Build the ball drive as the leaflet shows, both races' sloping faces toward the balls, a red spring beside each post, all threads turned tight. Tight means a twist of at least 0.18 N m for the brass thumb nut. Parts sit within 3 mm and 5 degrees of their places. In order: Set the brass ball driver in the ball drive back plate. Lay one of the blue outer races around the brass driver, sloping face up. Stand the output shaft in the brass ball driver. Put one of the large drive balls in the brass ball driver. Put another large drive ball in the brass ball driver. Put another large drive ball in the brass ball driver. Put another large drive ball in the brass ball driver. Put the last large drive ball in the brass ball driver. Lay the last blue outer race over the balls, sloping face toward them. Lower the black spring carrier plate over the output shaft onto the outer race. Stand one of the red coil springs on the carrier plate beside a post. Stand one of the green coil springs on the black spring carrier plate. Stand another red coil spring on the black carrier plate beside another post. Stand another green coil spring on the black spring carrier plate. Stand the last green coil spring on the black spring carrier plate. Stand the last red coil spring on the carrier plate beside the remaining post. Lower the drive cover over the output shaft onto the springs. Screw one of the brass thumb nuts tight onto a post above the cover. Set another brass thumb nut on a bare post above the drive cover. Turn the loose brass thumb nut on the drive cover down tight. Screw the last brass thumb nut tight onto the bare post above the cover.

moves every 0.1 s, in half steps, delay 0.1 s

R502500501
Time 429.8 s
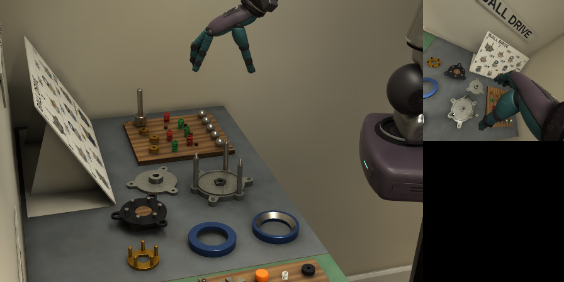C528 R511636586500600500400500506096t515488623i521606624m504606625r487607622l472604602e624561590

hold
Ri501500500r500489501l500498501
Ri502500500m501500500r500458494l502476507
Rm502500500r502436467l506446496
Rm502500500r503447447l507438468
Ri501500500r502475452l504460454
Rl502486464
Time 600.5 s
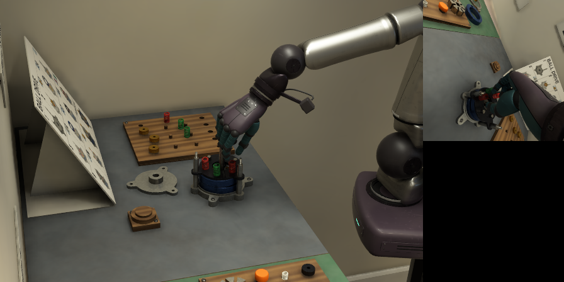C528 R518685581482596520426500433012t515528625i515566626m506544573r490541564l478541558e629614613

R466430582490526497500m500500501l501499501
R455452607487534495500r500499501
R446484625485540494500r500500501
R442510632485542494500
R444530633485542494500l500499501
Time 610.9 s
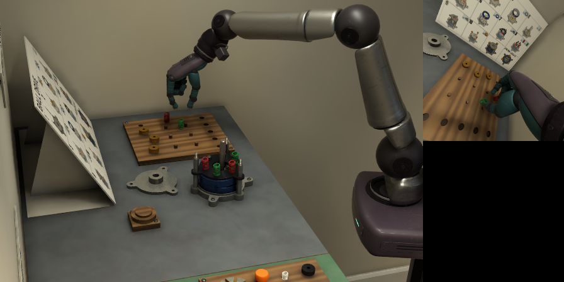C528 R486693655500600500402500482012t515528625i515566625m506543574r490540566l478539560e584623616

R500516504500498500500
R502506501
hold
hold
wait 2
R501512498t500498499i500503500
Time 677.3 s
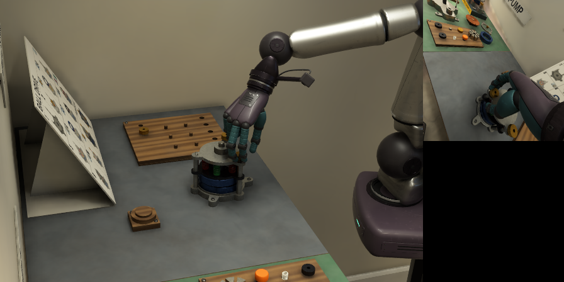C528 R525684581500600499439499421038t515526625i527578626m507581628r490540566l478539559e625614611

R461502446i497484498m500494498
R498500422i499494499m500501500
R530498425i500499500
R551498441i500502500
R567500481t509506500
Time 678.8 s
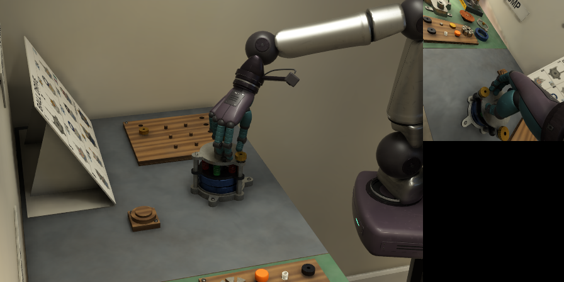C528 R517684580500600500437500422027t515525624i524568625m506565624r490540566l478539559e618614609

R550498443i500502500m500503501
R567500481t508507500
R569500523t515514500
R541500560t510515499
R505500573t502503500
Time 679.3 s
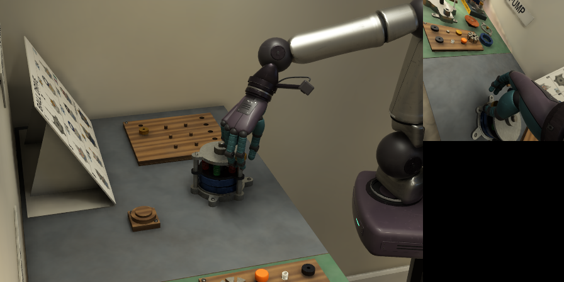C528 R525684572500600500438500422030t515523625i523568625m506569626r490540566l478539559e625614611

R478500538t498499500
R462500507t497497500m499494498
R468502492m498488497
Rm499489497
Rm500493498
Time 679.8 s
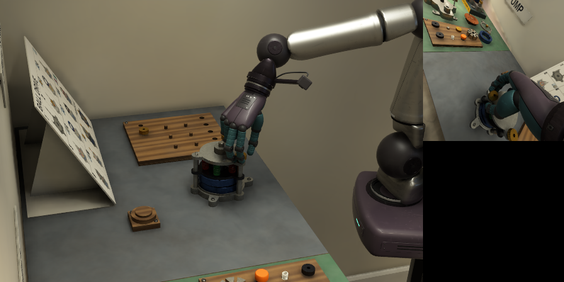C528 R523685578500600500438500422030t516525624i524569625m506571626r490540566l478539559e623614611

R499498497m500498499
Rm500501500
Rm500502501
R499498497m500502501
R489496483m500502501
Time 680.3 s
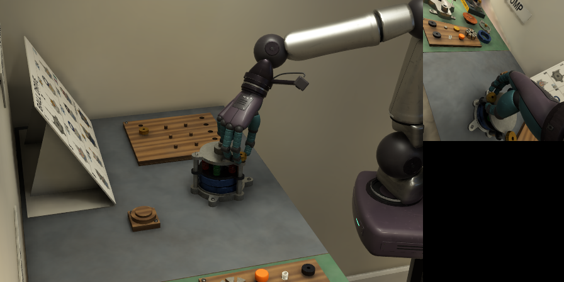C528 R522685577500600500437500422028t516525624i523569625m506567625r490540566l478539559e622614611

R480496465
R495496450
R519498451
R548498487t501512499
R558500531t500515499
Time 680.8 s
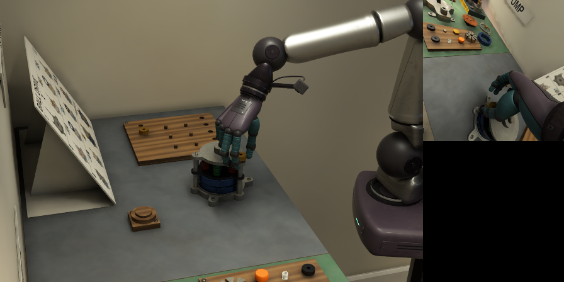C528 R522684570500600500437500422036t515517625i523569625m506569625r490540566l478539559e621614610

R539500568t500506499
R506500580t500501500
R473500574t500498500
R451500567
R439502527t500498500m498485497
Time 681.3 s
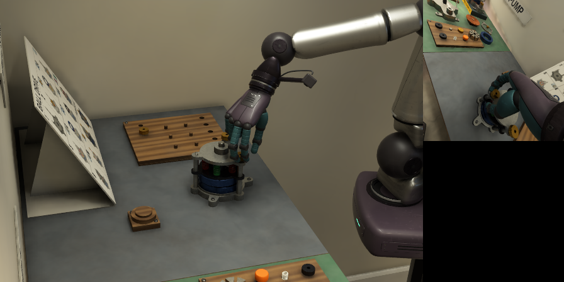C528 R526684580500600499438499421036t515526624i525572626m508582628r490540566l478539559e627614612

R432502487m499483496
R461502446500502500500i497485498m500494498
R497500424i499493499m500501500
R530498425i500499500
R551498441i500502501m500503501
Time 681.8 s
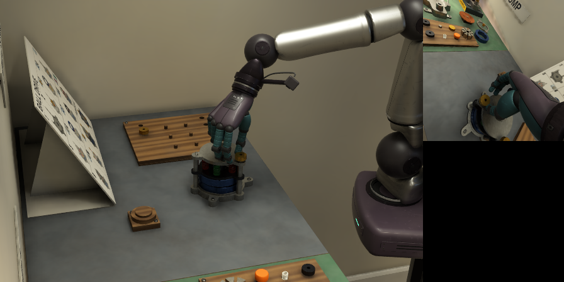C528 R517684576500600500437500422031t510521624i523566625m506567624r490540566l478539559e617614609

R567500479t509507500
R569500523t515514500
R540500562t509514499
R504500579t501503500
R473500574t498499500
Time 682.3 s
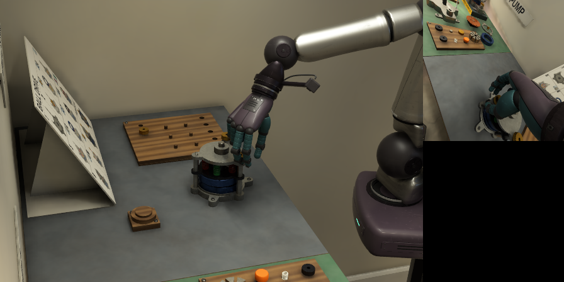C528 R528684576499600499438499422028t518527624i523569626m506571626r490540566l478539559e627614612

R452500565m499494499
R439502527m498485497
R433502485i497491498m499484496
R463500447i497485497m500494498
R497500424i499494498m500501500
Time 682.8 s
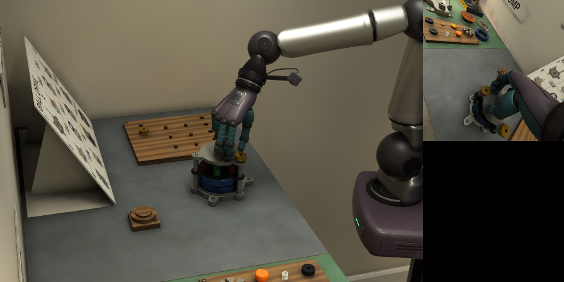C528 R518684581500600499437499422028t515525624i524570625m506566624r490540566l478539559e620614610

R530498425i500499500m500503501
R549498440i500502501
R567500479t509507500
R571500524t515514501
R540500562t509514499
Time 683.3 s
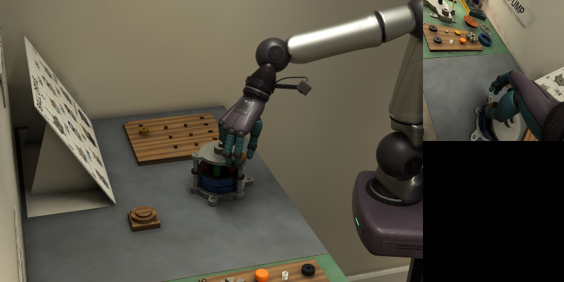C528 R524684571500600499438499422033t513520625i523569625m506568625r490540566l478539559e622614611

R504500579t501503500
R472500576t498499500
R451500567
R438502528m498486497
R433502485i498491499m499484497
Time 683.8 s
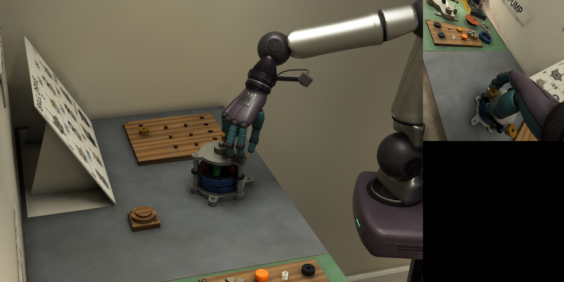C528 R523684582500600499438499421038t515525624i526581626m507576627r490540566l478539559e625614611

R462500444i497485498m500494499
R498500422m500500501
R530498425i500499500m500503501
R551498441i501502501
R567500481t509507500
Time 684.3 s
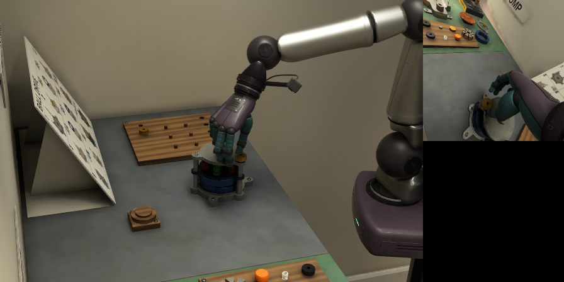C528 R519684574500600500437500422036t504516624i523567625m506568625r490540566l478539559e618614609

R571500524t516515500i500501500
R540500562t509514499
R504500579t501503500
R473500574t498499500
R451500567t497497500
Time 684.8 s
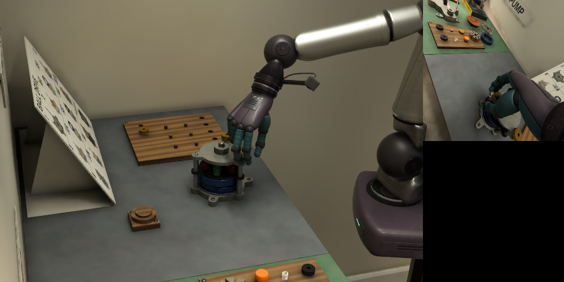C528 R526684579499600499438499421033t517527624i524569625m508581628r490540566l478539559e627614612

R439502527m498485497
R433502485m498484496
R461500446i497485498m499494498
R497500424i499493499m500501500
R530498425i500499500
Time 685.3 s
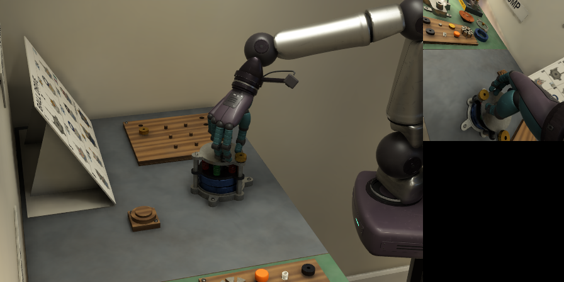C528 R517685576500600499437500422028t514523624i523567625m506566624r490540566l478539559e617614609

R551498441
R567500479t509507500
R571500524t515515500i500501500e566502534
R540500562t509514499i500501500
R504500579t501503500
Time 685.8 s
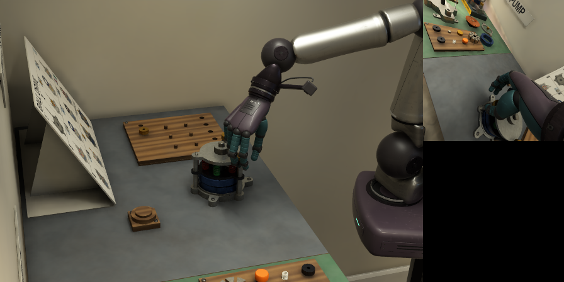C528 R527685573499600500437499422028t516525624i524568625m506568625r490540566l478539559e625614612

R472500576t498499500
R451500567
R439502527m498486497
R433502485i497491499m498484496
R461500446i497485499m499494499
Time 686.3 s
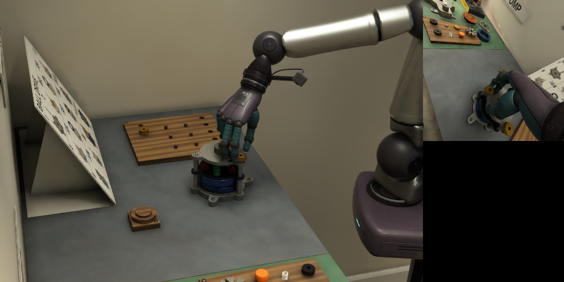C528 R520685582500600499438499422033t515525624i525577626m506569625r490540566l478539559e622614610

R497498424t500499500i499493499m500500501
R530498425i500499500m501503501
R551498441i500502500
R567500481t509507500
R571498524t515515500
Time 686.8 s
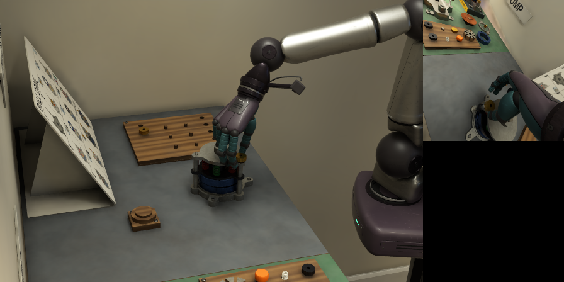C528 R521685572500600500437500422042t505511624i523568625m507568625r490540566l478539559e620614609

R540500562t509514499
R504500579t502503500
R473500574t498499500
R452500565m498495499
R435502529t498498500m497487497
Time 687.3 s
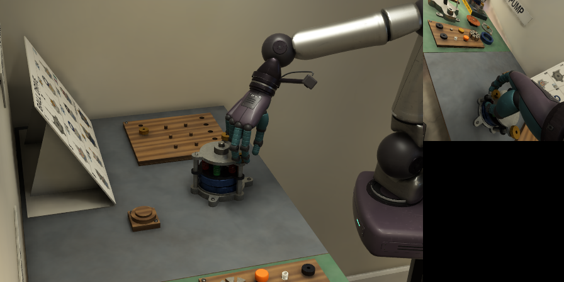C528 R526684579500600499439499421035t516526624i524570625m510582627r490540566l478539559e626614613

R427500489m497482496
R452502454i495489499m499486497
R494500434i498493499m500498500
R528498460i500499500m500503501
R540498501
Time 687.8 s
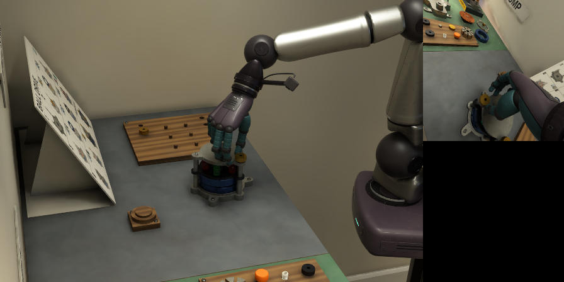C528 R517685576500600500437500422029t511522624i523567625m506565624r490540566l478539559e617614608

R536498514t507504500m500503501
Rt508505500
Rt503503500
R504500505t500501500
R503500504
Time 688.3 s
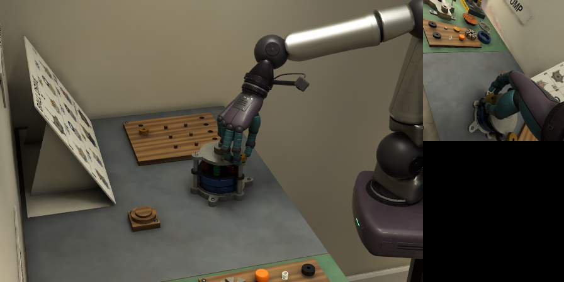C528 R522685577500600499437499422028t516526624i524568625m506569625r490540566l478539559e622614611

Rt499499500
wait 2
Rt499504500i500495500m500495500
hold
Ri500495500m500495500
Rt500504500i500495500m500495500
Rt500499500i500494500m500500499
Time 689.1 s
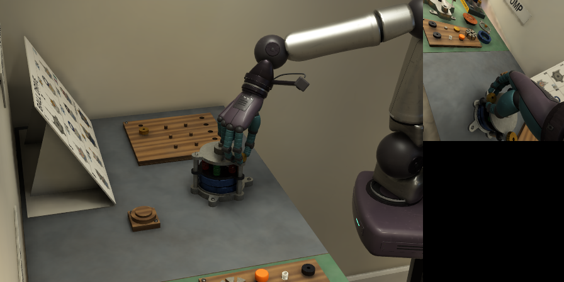C528 R522685577500600499437499422022t515528624i524564626m506565626r490540566l478539559e622614611

Rt500501500i500499500m500498499
Rt501515496i499494498m500492497r500501499l501500499
Rt503527491i498489495m500487495r500500497l501500497
R501498503500506500500t503527490i498488495m500487494
R500498504500518500500t502526490i498487495m499486494r500500497
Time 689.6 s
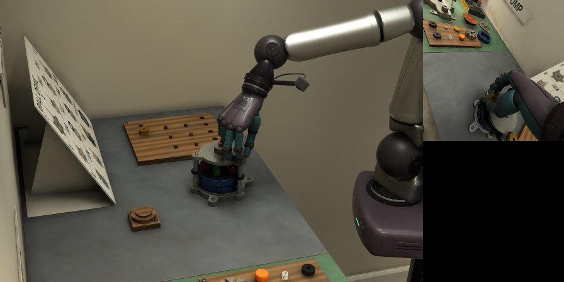C528 R522685577500600499437499422017t516530624i524561625m506564625r490540564l479540558e622614611

R500498504500528500500m499485494r500500497l500500498
R500498504500534500500l500500498
R500498504500536500500t503529488i497486495m499483493r500500497l500501498
R500498504500538500500t504532486i496485494m499481491r500500497l500501498
R497498505502534501500t506535484i496484494m499479490l500501498
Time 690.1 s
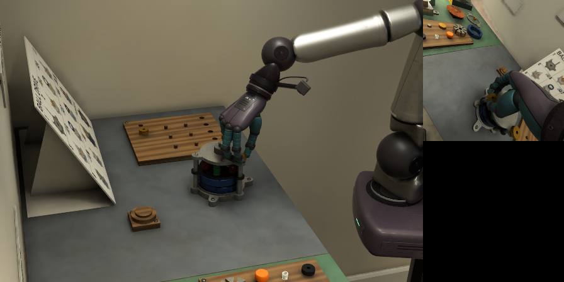C528 R523685577500600499424500435016t513531624i525560625m506564626r490540560l479540554e626614612

R497498505501528503500r500501497l500501498
R499498506501522503500t509535484l500501498
R499498506500518500500
R498498508500514500500
R498498508500514500500t511535483m495478489r499502499
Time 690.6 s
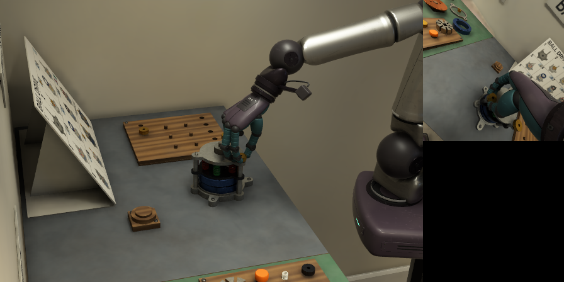C528 R523685576500600499414499449016t511531624i525559625m510565626r490541557l478542552e628614614

R498498508500514500500
R498498508500514500500
R498498508500514500500
R501500503500498500500t512535484m498477489
hold
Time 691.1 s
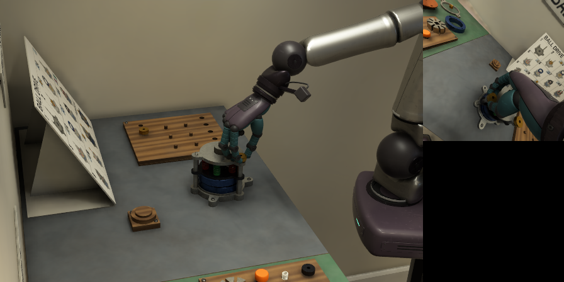C528 R523685577500600499410499456015t511532623i525559625m507565626r490542556l478542551e629614615

hold
Rt513535483i496484493
hold
Rt510527489i496488495m498483492
Rt502510498i498496499m499494498
Rt498499500i500501500m500501500
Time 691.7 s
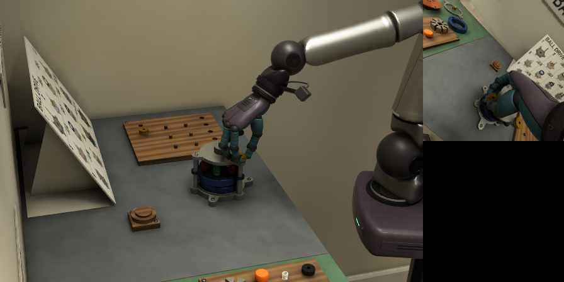C528 R523685577500600499412499453016t514531624i525559625m506565626r490542556l478542551e629614614

Rt498497500i500503500m501503500
Rt499496499i500505500m501505500
Rt501490500i501512500m500509499r500500503l500499502
Rt502492500i500513500r500499504l501498505
Rt502495501i498508500m499504500r500498507l500499504
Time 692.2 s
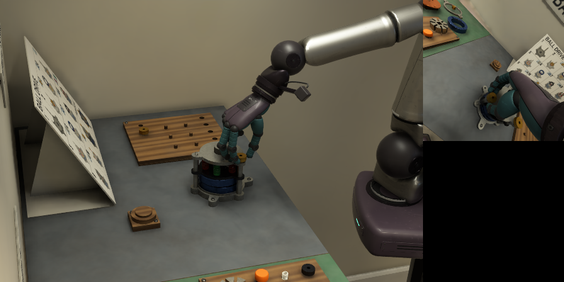C528 R522685577500600499412499453031t513524624i526568625m507572626r490542557l478541552e629614614

R502496501i498502500m500498500r500499504
R502486501t501501500m500497500r500501503l500500502
R498472504i500498500r500500502
R494456508r500500502
R487444516l500500502
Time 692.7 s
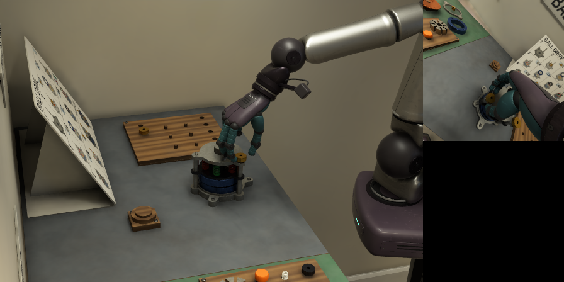C528 R522683577500600499412499453035t515522624i524572625m507572625r490541564l478540557e629614615

R472440535r500500502
R454444557
R435464581500498500500r500499501l501500501
R420486596
R411506605l501499501
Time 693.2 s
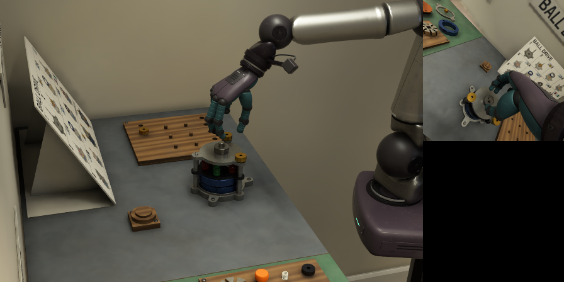C528 R512673588500600499412500453035t515522624i524571625m507572625r490540566l478540559e623614611

R409520608500498500500
R408526610
R408528610502496501500
R408530610
R410530611
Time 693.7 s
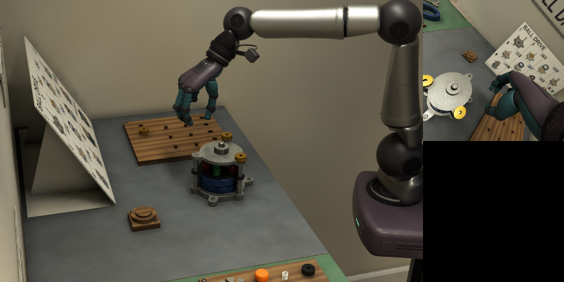C528 R496677607500600500413500451035t515522624i524571625m507572625r490540566l479539560e606615606

R410530611499498502500
R411530609499498502500
R411530609
R411532609500498500500
R413542606
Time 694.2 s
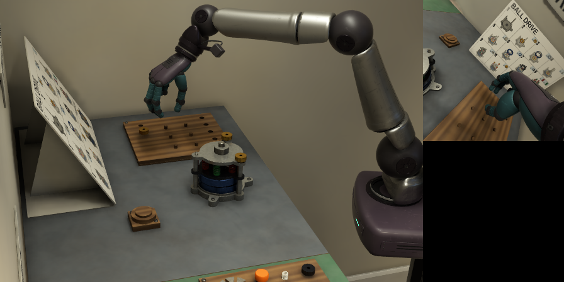C528 R477683629500600500413500450035t515522624i524571625m507572625r490540566l479539560e582624610

R419552598502498501500
R437562578e419570548
R458564555
R477558531499498502500
R489548517
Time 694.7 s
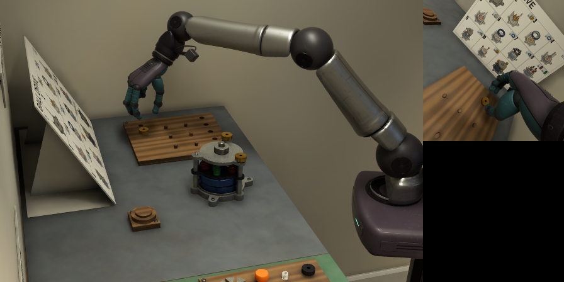C528 R463695646500600500414500449035t515522624i524571625m507572625r490540566l479539560e562639621

R496530507
hold
hold
hold
hold
R499512497t500499500i500501500m500501500
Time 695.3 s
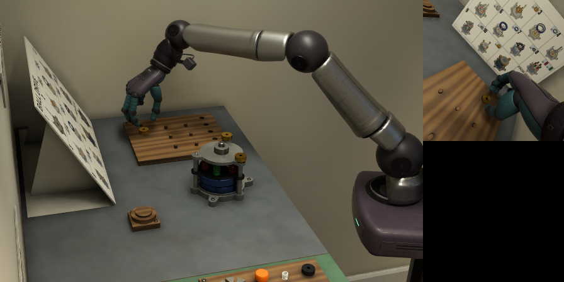C528 R462699647500600500414500448035t515522624i524571625m507572625r490540566l479539560e561640622

R498524495
R498532495
R501532498
R502526501
R502520501
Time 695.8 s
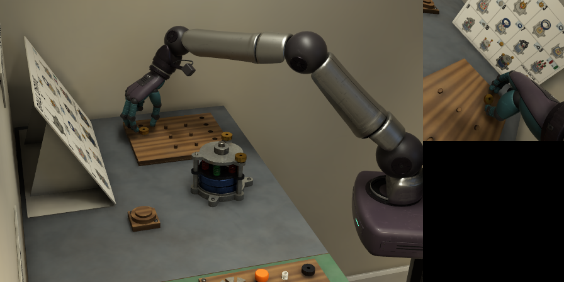C528 R461703646500600500414500448037t515521624i524572625m507573625r490540566l479539560e560641622

R502514501
hold
hold
hold
R503498499
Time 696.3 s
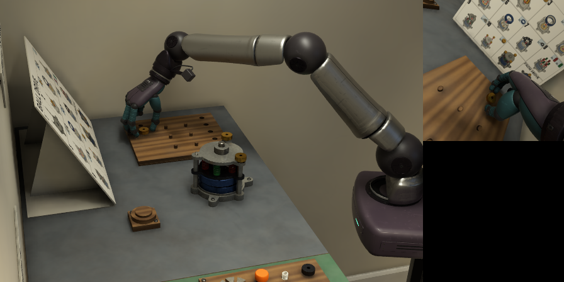C528 R461706646500600500414500448037t515521624i524572625m507573625r490540566l479539560e560641622

hold
Rt500505500i500495500m500494500
Rt500511500i500488500m500488500
Rt500511500m500488500
Rt500502500i499498500m500499500
Rt501505498i499500499m499499498r500500499l500500499
Rt501513496i499497498m499495497r500500497l500500497
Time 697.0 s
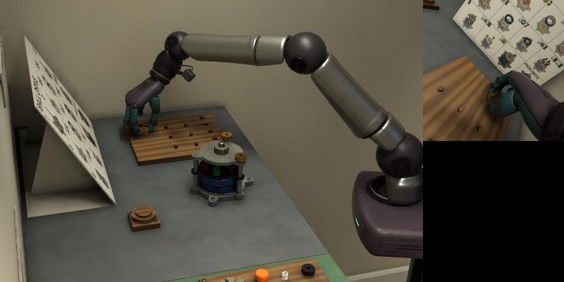C528 R461706646500600500414500448022t515528625i524564625m507565626r490540566l479539560e560641622

R502496501t502518494i499492497m499491496l501500497
R503488499r500500497
R504478497i499491498m500490497r500500497l501501497
R506468492502496501500
R511462483502492501500t501515496r500500497
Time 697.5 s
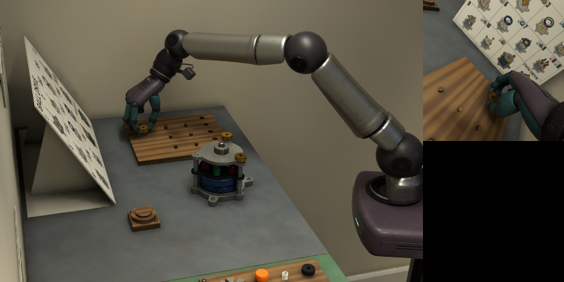C528 R462704646500600500415500448018t515531623i524563625m506564625r490540561l479540555e560640621

R521458468500486500500r500501497l500500498
R530456450500478500500
R543456427500468500500t501517495r500501497l500500498
R553454408500460500500e536464467
R562454395501454498500
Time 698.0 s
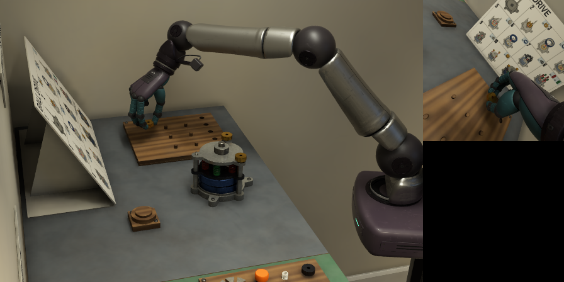C528 R467696637499600500422500437018t515530624i524563625m506563625r490541558l479540553e564636619

R565452389501452498500m500492496r500501499l500501499
R566452388500450500500
R566452388498450499500
R567452389498450499500r499501499l500501499
R567452389498450499500
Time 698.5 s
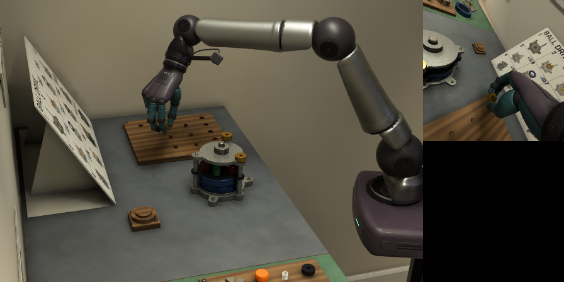C528 R480686613500600501451500413018t515530624i524563625m506564625r490542556l478541551e575628612

R568452387500450500500
R566454388501450498500
R562458395501454498500
R556468405501458498500
R546486425498466499500
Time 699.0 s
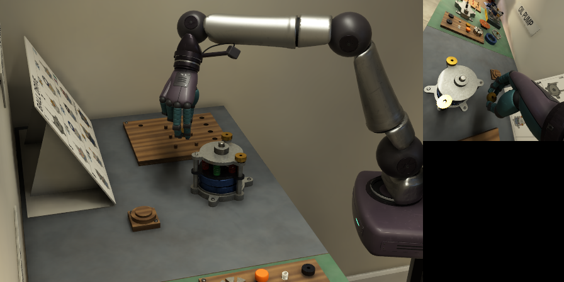C528 R492679593500600501479501402018t515530624i524563625m506564625r490542556l478542551e581624608

R537508443498474499500
R523522465498484499500e503500486
R515528481
hold
R503512499500498500500
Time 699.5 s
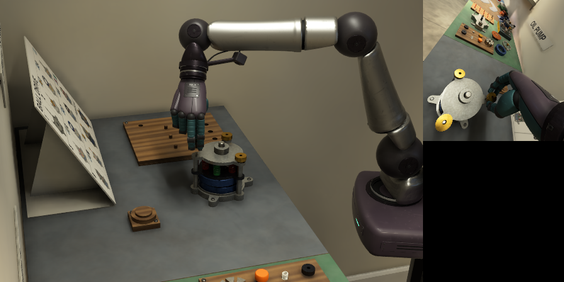C528 R497681583500600501493501400018t515530624i524563625m506564625r490542556l478542551e583623605

hold
R501500503
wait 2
R504498505
R506500505
R506502505
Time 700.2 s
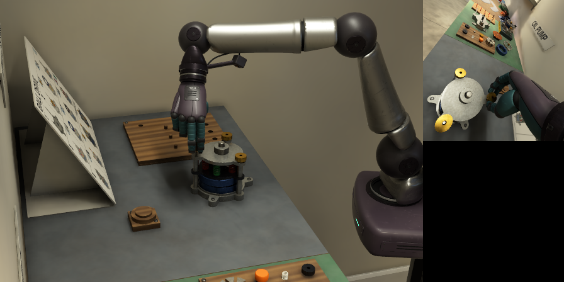C528 R497682583500600501494501400018t515530624i524563625m506564625r490542556l478542551e583623605

R504504505
R503506504
R502506501
R502506501
R502504501
